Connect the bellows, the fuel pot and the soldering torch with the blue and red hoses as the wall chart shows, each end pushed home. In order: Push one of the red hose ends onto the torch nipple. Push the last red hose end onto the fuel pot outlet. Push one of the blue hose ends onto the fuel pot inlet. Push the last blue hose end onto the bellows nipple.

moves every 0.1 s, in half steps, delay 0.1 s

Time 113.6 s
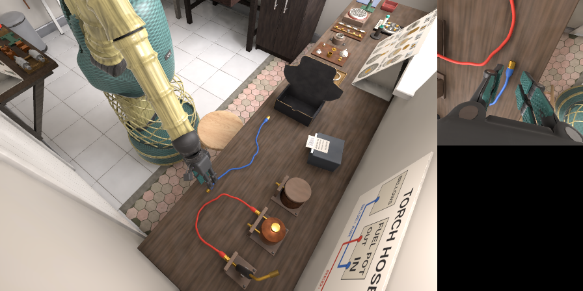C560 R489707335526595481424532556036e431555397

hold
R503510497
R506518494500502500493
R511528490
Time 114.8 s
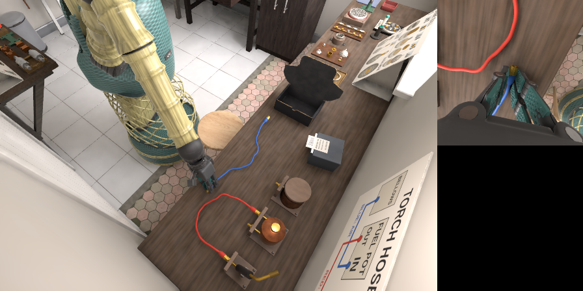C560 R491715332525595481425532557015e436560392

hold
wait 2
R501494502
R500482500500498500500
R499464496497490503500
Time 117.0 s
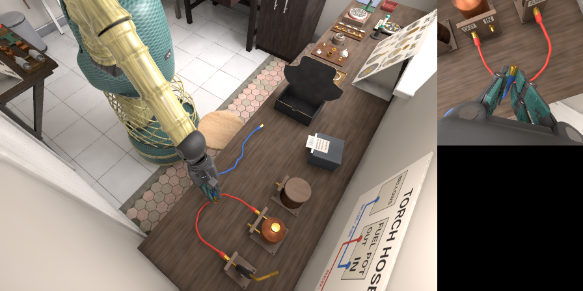C560 R495689315525592471407515467015e423554393

R513490476488468513500
R513494478490468514500
R515498478491468516500
R518504479493470517500
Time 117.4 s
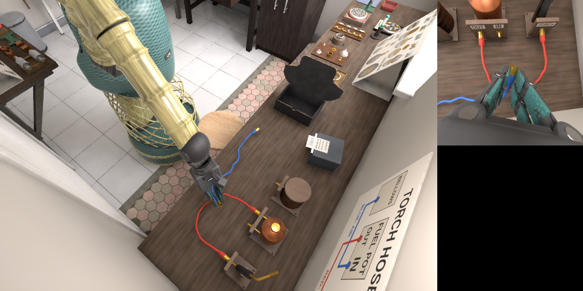C560 R497687310523592469417502444015e422555391

R519510483495476517500e507514485
R519516489496484514500e511512488
R516518492498490511500e512510492
R513518495501492508500e513508495
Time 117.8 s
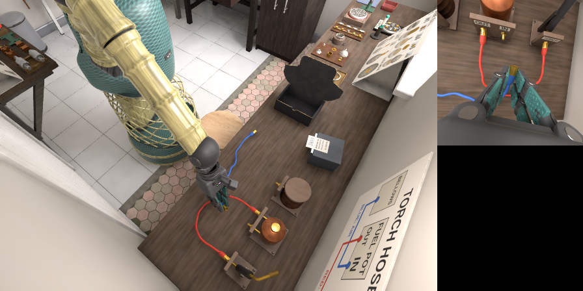C560 R501687307518593469428491431015e425559387

R514520497503494508500e515510495
R520528495503496514500e526518491
R527540492505496520500e546530486
R540550488507496525500
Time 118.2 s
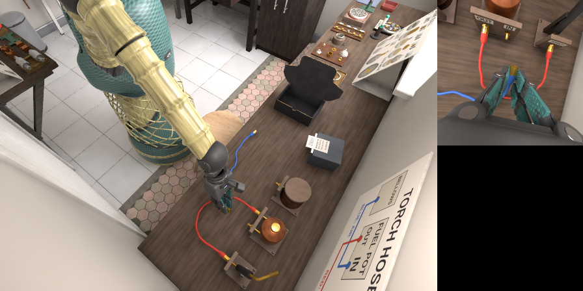C560 R504692306511595471434486427015e431563384

R545552484509496531500
R543546483508498529500
R536536483508500523500
R526524489505502515500
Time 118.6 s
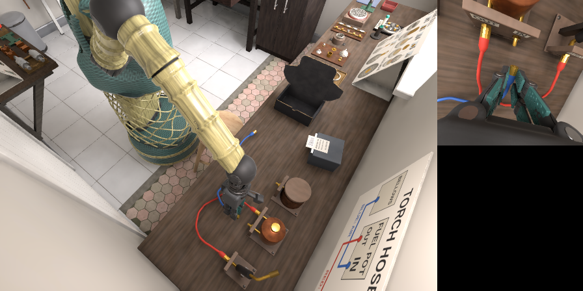C560 R512701303494597476439478424015e448576380

R514516493501502510500
R508510497499500504500
R504504499501500502500
R502502499
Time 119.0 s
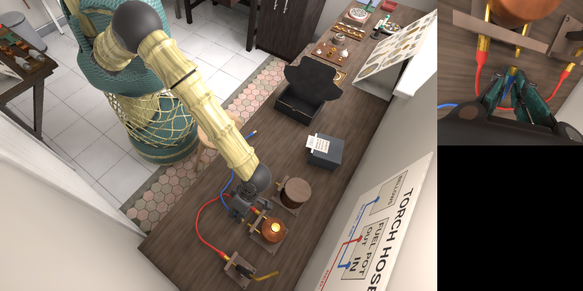C560 R516705301483596480441473424015e455582379

hold
hold
hold
hold
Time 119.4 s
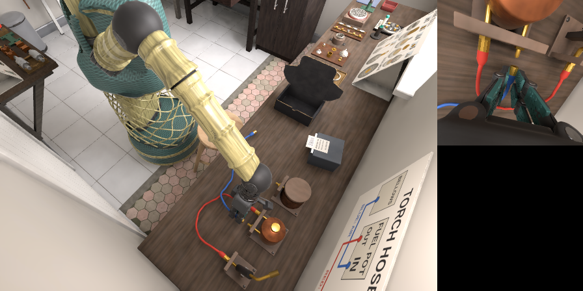C560 R516705301483596480441474424015e455583378

hold
R502502499
hold
hold
hold
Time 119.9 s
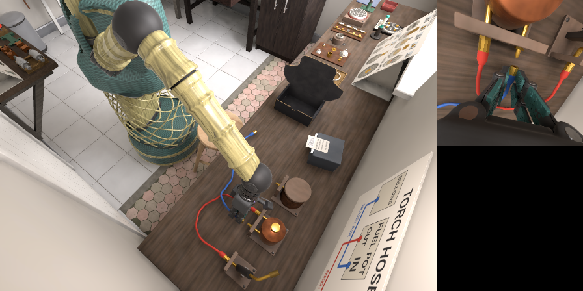C560 R516705301483596480441474424015e455582378

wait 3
R508502497
R512502498
R511504496
R510504492
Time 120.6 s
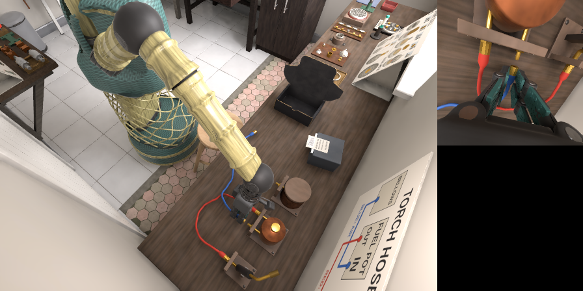C560 R518705301483596480441474424015e455583378

R510502492
R510502492
R510504492
R510504492
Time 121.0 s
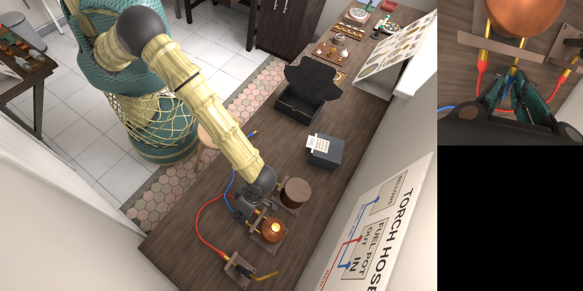C560 R520705299483596480441474424015e457585378

R510504492
R510504492
R512502492
R514502491
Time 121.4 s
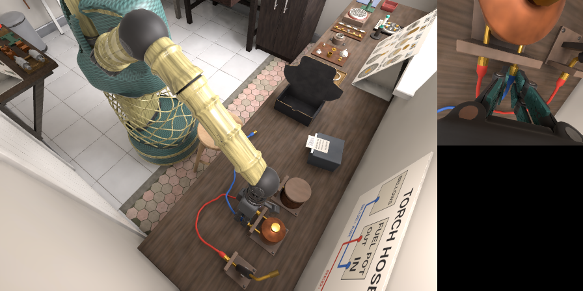C560 R521705298482596480441474424015e458586377

R513502489
R515502488
R517502488
R518502485
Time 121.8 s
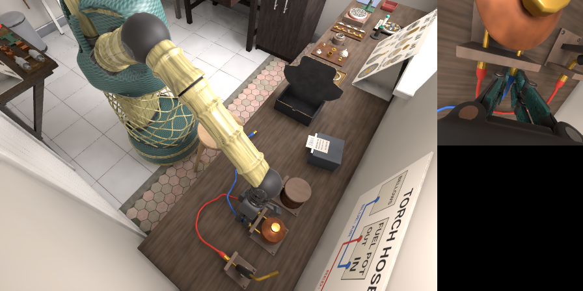C560 R522705297482596481441474424015e459588376

R516502490
hold
hold
R508502497
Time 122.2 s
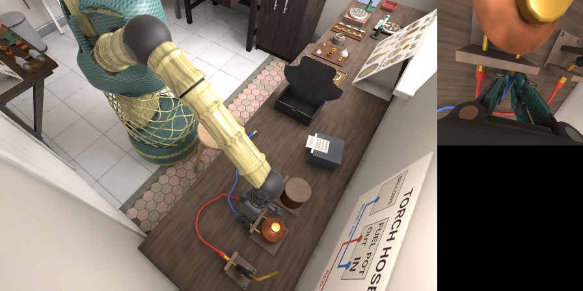C560 R523705297481596481441474424015e459589376

R501504502
R499502503
hold
R499502503
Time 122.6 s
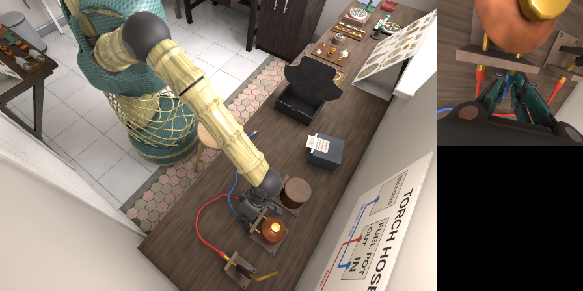C560 R523705297483596480440473424015e459588377

hold
hold
R502502499500500500500
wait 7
R502504499500500500515
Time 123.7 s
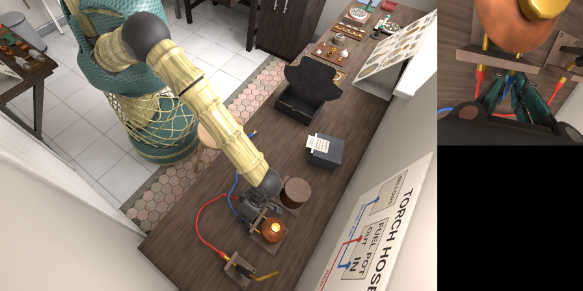C560 R523705297483596480441474424015e459588377

hold
hold
hold
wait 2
R501492504501500502500
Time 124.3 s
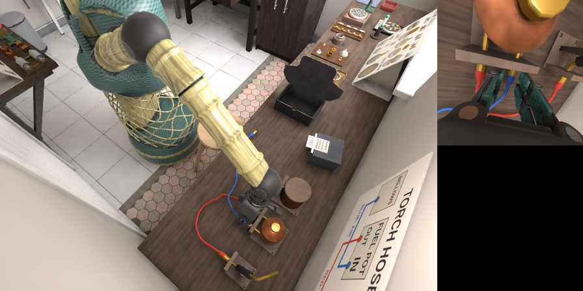C560 R523705297483596480440474424030e458588377

R503480508501500502503
R503468509
R504464511500500500503
R501472510
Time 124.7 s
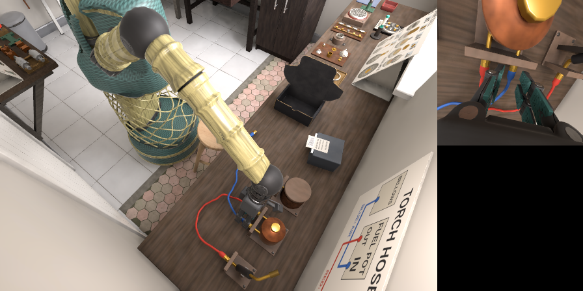C560 R523701298483596480441473424033e458585378

R501484510503498501500
R504490524502492499500
R506492540504484499500
R506494564504476499500
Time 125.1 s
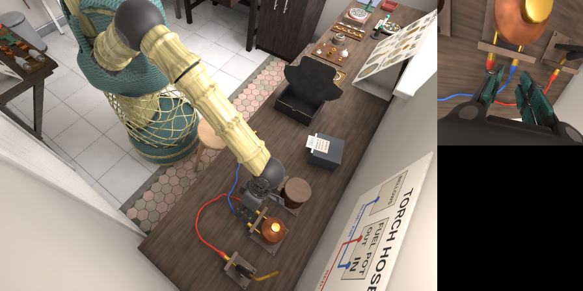C560 R523696302484597480443474422034e456581381

R508500576503468497500
R511506583505464496500
R511506585505464496500e459458517
R509508586503464497500
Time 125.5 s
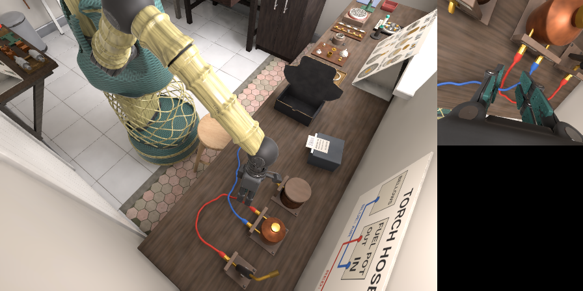C560 R524695318490597479461477411034e450573386

R509506586503464497500
R510506588503462497500
R510506588501462497500
R507506587501464496500
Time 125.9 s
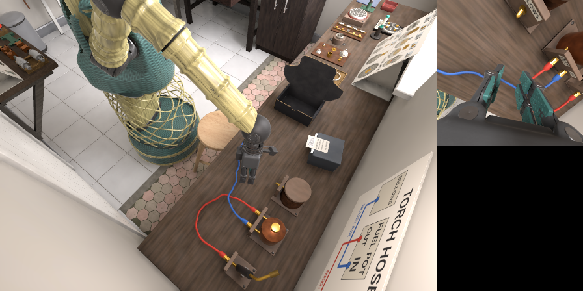C560 R526695334498598479484479404034e445565390

R510506588501464496500
R510506588499462496500e473474520
R510506588499462496500
R509506586497462497500
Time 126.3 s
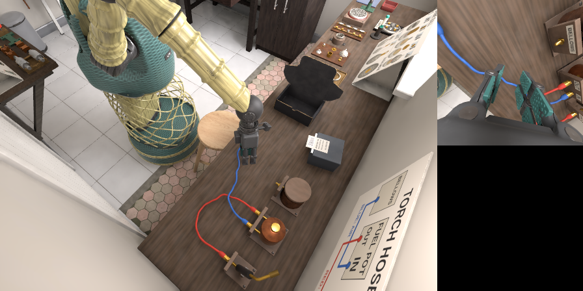C560 R528696356508597478514477404034e441560396

R509506586497464497500
R510506588497464497500
R509506586495462498500
R511512583493464498500
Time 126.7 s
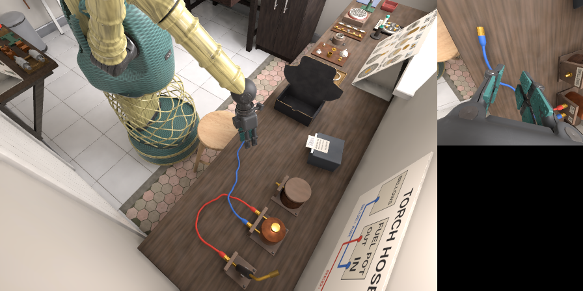C560 R529697373515596478537474411034e441556403

R514520580493466498500
R517534560494472500500
R517544536495478504500
R515542514497488503500
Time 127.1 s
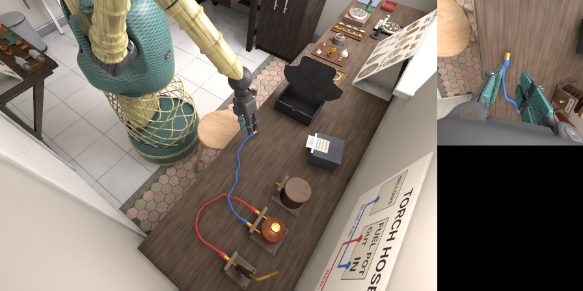C560 R532700391522595478559469425034e446554415

R510530499499496503500
R505516496
hold
hold
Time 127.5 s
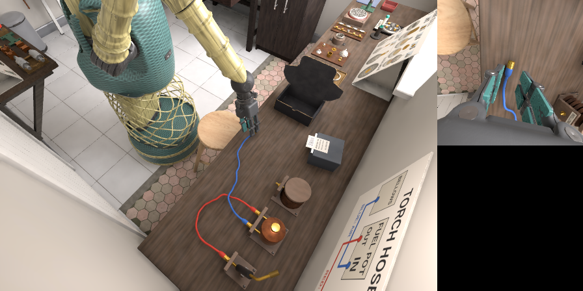C560 R534707394522595477565468431034e452557417

hold
R502510499
R502520499500500500495
R504530499
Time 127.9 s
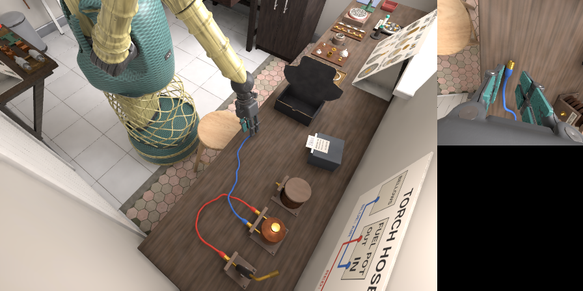C560 R534707394522595477565468431034e453557417

R505536496500500500491
R507530495
R504522494
hold
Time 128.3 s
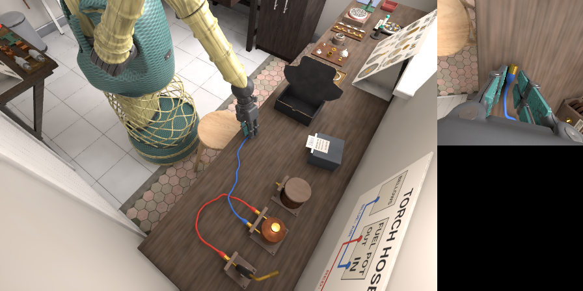C560 R535713394522595477565468431024e458560419

R501506497
hold
R502506499500500500476
Re494496502
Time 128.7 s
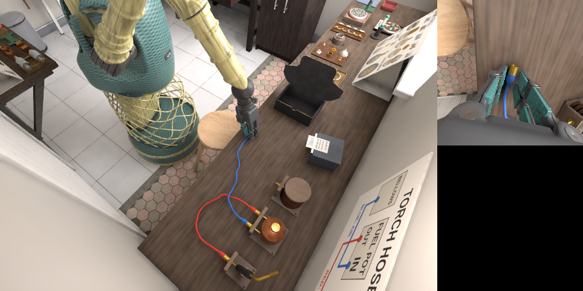C560 R535714394522595477565468431024e459561419

hold
hold
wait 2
R499494498
R499482498
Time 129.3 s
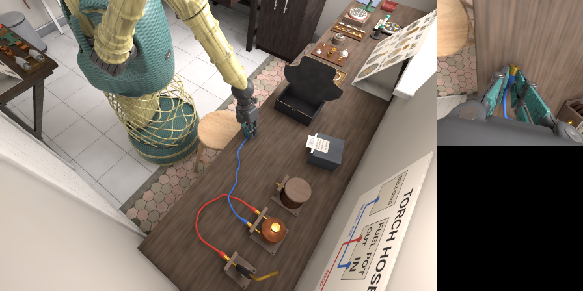C560 R535715394522595477565468431015e459561418

R500468494502508499500
R498462484504518499500
R501466472506526498500
R502478465505532496500
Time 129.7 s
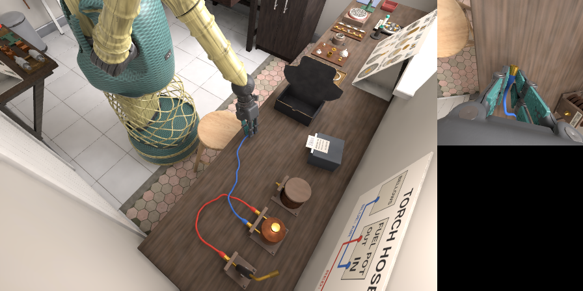C560 R535708392521595477560469426015e453558416

R503490461507534495500
R504494458507536495500
R504494456505536496500
R504494456505536496500
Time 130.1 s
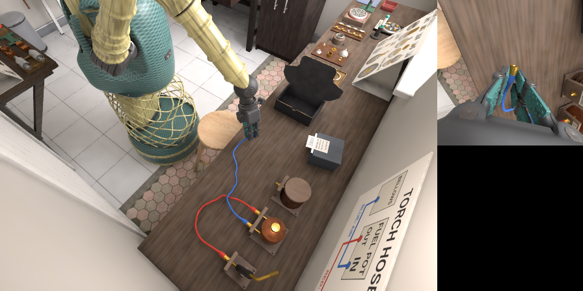C560 R535704384518596477538471412015e451557413

R504496458504536494500
R504496458502536495500
R502496459503536497500
R504494458505536496500
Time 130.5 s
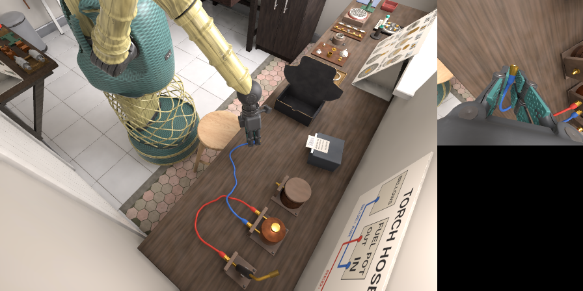C560 R535702375515596476512474404015e452558412

R504494458504536494500
R504494458502534495500e497500499
R505494460502534495500e499500498
R504496456502536495500
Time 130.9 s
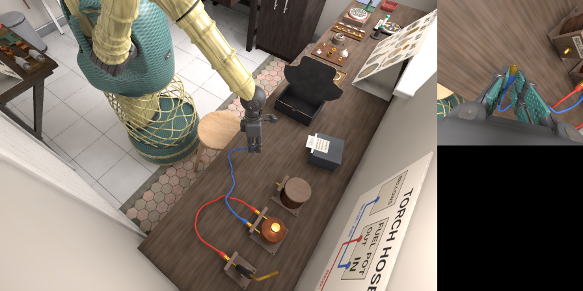C560 R536700367513596476487477403015e453560411

R505498456501536497500
R509498454502536499500
R512504451501536502500
R517508445500534506500
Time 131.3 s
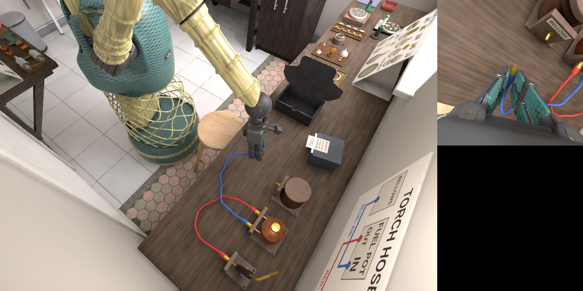C560 R537698357508596475458480411015e456562411

R525518444497530516500
R530524447497524522500
R531530455495516523500
R526528465497506522500
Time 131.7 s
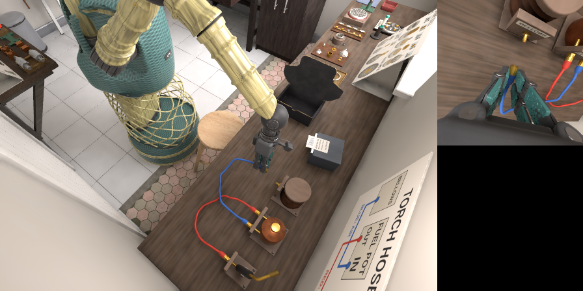C560 R542701345492596474441474423015e469572410

R519520476497502516500
R511514483499502509500
R504508492499500504500
R501504496
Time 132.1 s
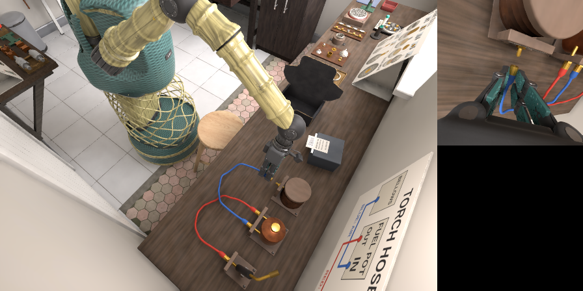C560 R546705340479594473442466426015e478582408

hold
hold
hold
R499504496
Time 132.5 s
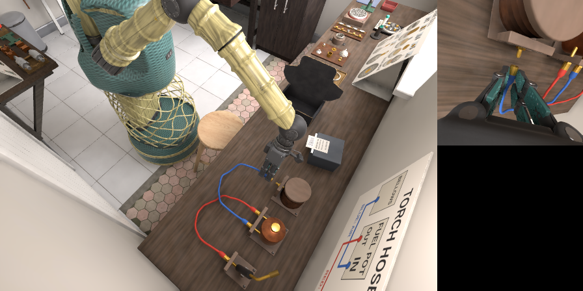C560 R546705340479594473442465426015e478582408

R499504496
R498506494
hold
hold
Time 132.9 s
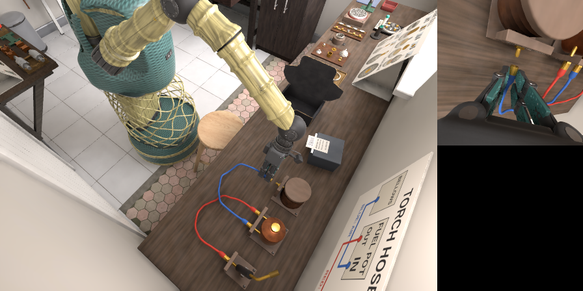C560 R546705339479594473442466426015e477582408

hold
hold
R510504499501500502500
R514504497
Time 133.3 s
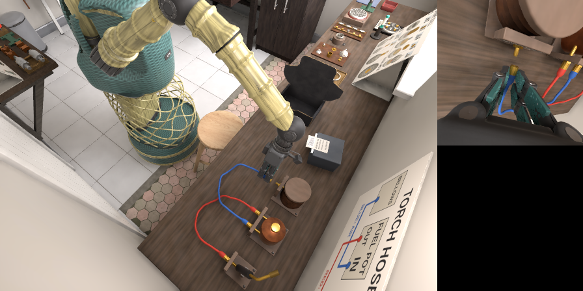C560 R545705339479594473442466426015e478583408

R513504495
R511504494
hold
hold
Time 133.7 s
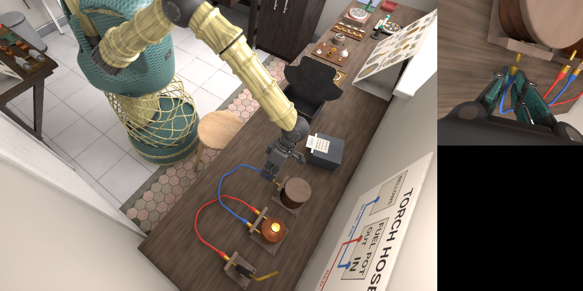C560 R548705339478594473443465426015e479584408

hold
hold
R501504497
hold
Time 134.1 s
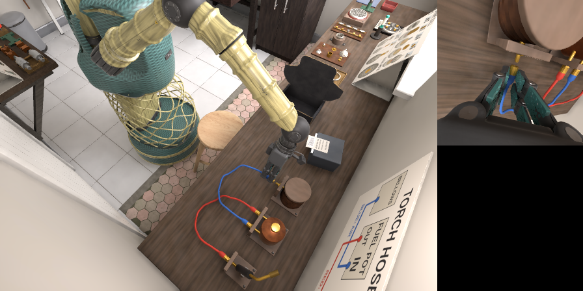C560 R548705339478594473443466426015e479584407

R504504501
hold
hold
hold
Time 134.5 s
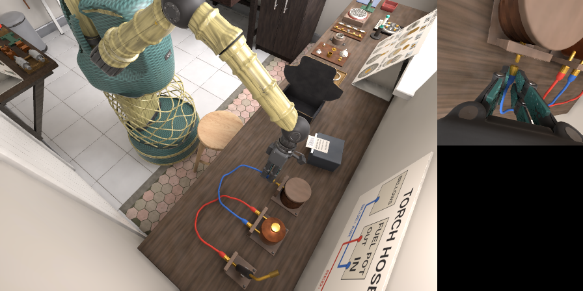C560 R548705339478594473443466426015e480585408

hold
R499504496
R498504494
hold
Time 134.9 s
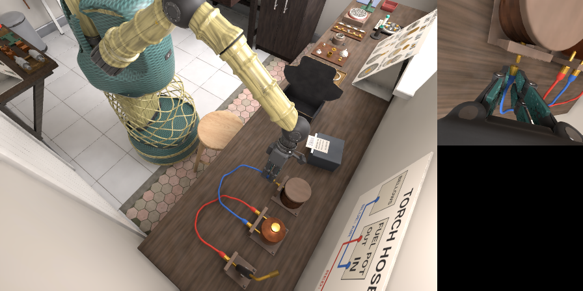C560 R548705339478594473443466426015e479585408

hold
hold
hold
hold
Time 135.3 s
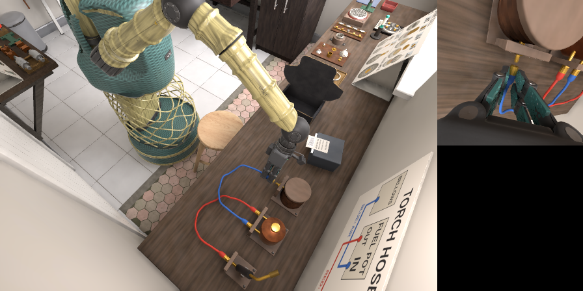C560 R548705338478594473442466426015e479584408

R503504497
R505502496
R506502494
R508504493
